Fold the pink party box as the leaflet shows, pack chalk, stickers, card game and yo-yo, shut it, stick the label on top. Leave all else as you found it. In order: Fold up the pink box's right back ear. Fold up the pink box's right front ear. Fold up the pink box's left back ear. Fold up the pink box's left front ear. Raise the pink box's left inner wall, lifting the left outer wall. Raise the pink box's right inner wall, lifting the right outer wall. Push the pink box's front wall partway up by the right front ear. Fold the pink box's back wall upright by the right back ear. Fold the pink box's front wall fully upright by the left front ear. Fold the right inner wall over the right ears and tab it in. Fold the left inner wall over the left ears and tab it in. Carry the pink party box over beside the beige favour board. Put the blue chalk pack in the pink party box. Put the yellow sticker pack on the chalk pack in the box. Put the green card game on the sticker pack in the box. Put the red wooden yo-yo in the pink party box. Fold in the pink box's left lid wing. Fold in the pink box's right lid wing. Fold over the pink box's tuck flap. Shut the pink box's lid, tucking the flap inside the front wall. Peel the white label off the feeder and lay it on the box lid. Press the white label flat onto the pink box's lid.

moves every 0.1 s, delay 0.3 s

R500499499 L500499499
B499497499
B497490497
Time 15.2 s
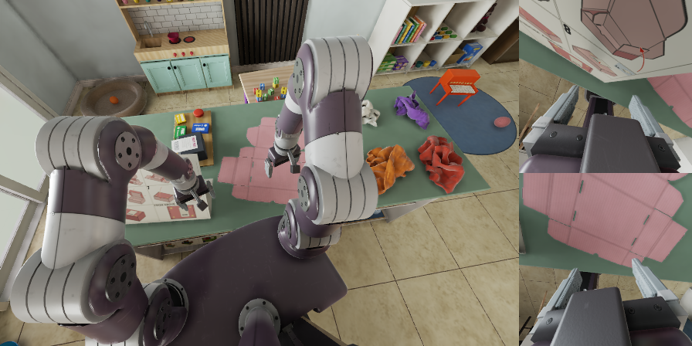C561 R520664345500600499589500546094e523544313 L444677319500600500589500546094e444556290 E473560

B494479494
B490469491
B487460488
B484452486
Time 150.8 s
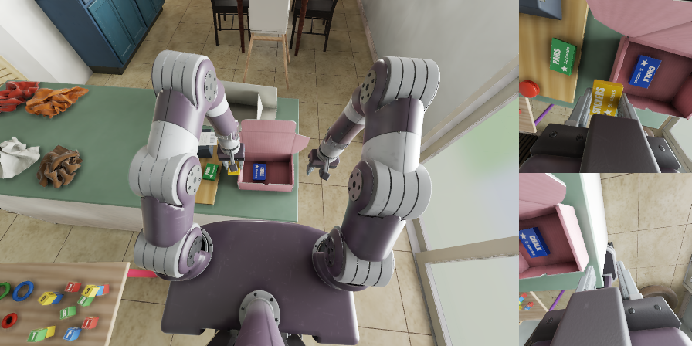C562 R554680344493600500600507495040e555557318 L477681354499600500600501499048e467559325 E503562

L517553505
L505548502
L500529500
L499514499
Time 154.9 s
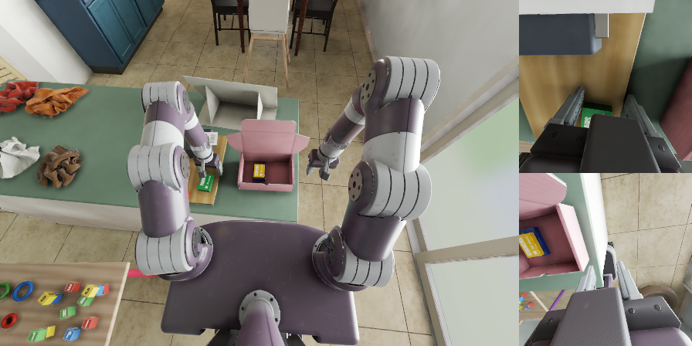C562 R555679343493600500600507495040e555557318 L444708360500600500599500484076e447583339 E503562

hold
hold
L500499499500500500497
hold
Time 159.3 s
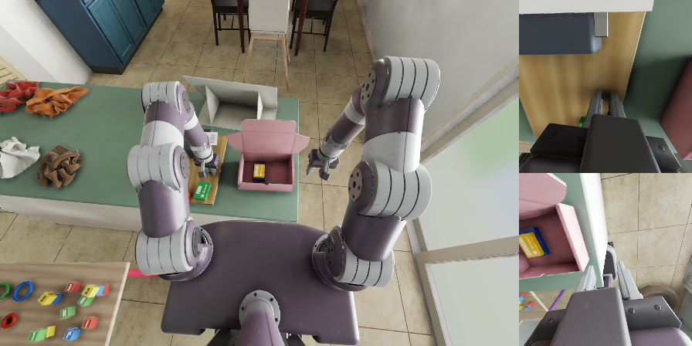C562 R555679343493600500600507495040e555557318 L444708360500600500599500484013e447583339 E503562

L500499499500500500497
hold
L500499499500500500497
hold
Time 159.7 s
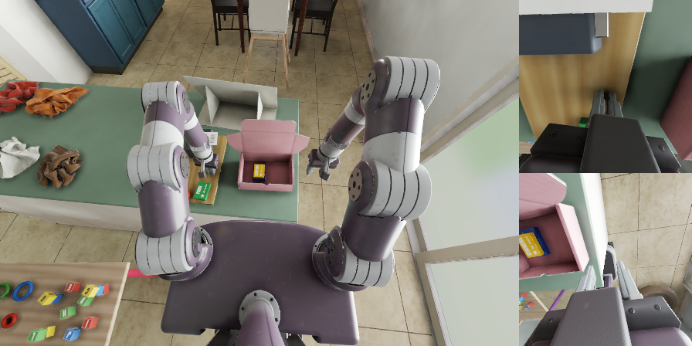C562 R555679343493600500600507495040e555557318 L444708360500600500599500484002e446583339 E503562

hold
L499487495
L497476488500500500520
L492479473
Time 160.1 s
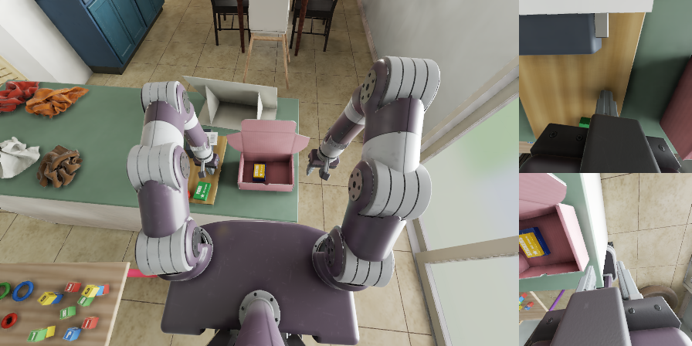C562 R555679343493600500600507495040e555557318 L444708360500600500599500484000e446583339 E503562

L488488459500501500540
L487493456500501500528
L488495460499501500522
L493498475
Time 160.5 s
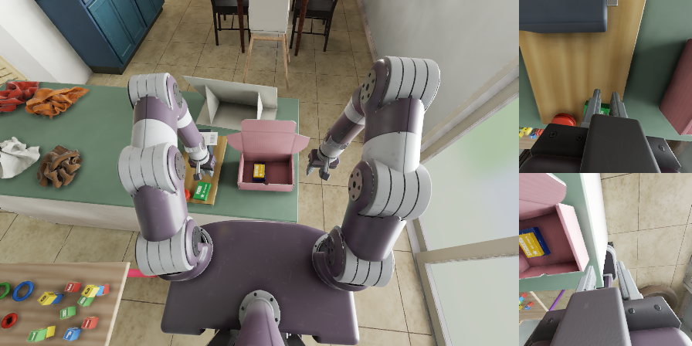C562 R554680343493600500600507495040e555557318 L441700352500600500599500483035e445576335 E503562

L498499491500500500508
hold
hold
hold
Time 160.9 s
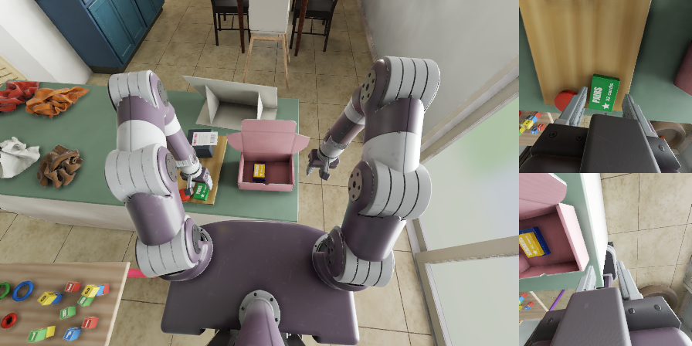C562 R555679344493600500600507495040e555557318 L438699339500600500598500482074e440572331 E503562

hold
Re500500501 L500506499e501508499
Re500500502 L500513499e501515498
Re500500502 L500515499500501500500e501517499
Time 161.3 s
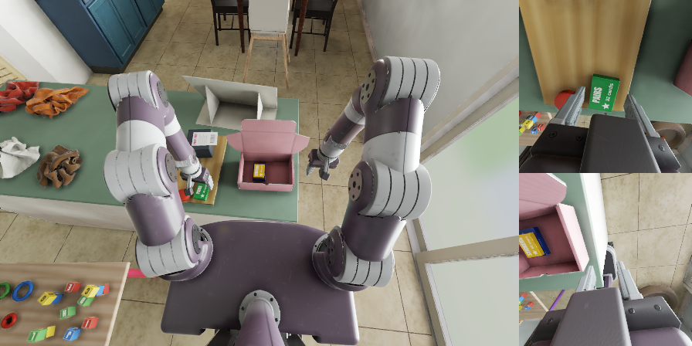C562 R555679344493600500600507495040e555557318 L438699339500600500598500482074e440572330 E503562

Re500500502 L500514499e500516500
Re500500502 L500512499500500500500e500513500
Re500500502 L500509499e501510500
hold
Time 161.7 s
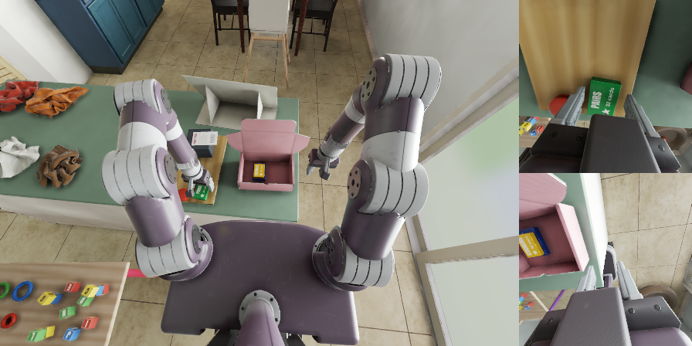C562 R555679344493600500600507495040e555556319 L438704339500600500598500481074e440576330 E503562

hold
L500499499
L500499499500500500497
hold
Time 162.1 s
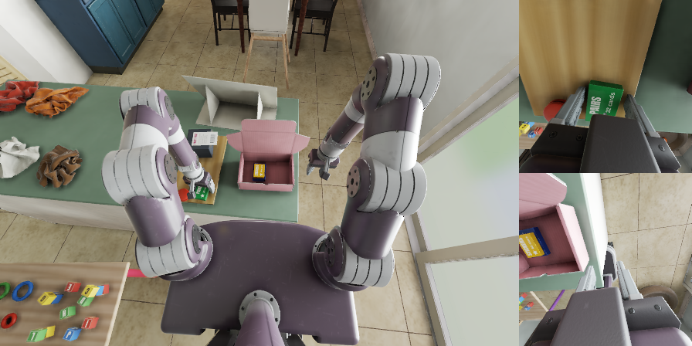C562 R555679344493600500600507495040e555556319 L438707339500600500598500482074e440580330 E503562

L500499499500500500497
hold
L500499499500500500497
hold
L500499500500500500497
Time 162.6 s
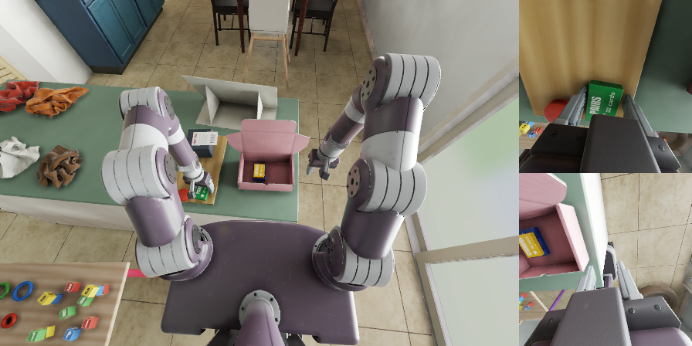C562 R555679344493600500600507495040e555556319 L438707339500600500598500482068e440580330 E503562

hold
L501500499501500500497
hold
L500499499500500500497
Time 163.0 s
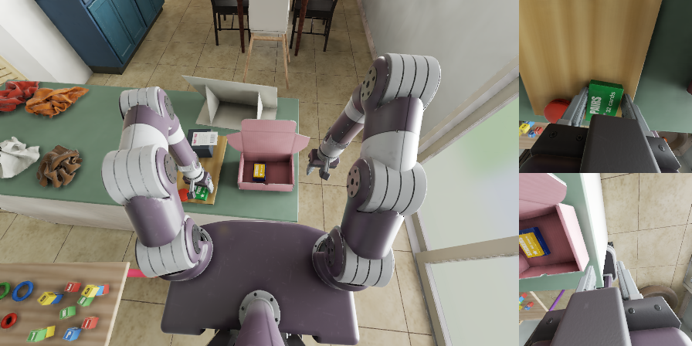C562 R555679344493600500600507495040e555556319 L437707339500600500598500482062e440580330 E503562

hold
L500499499500500500497
hold
hold
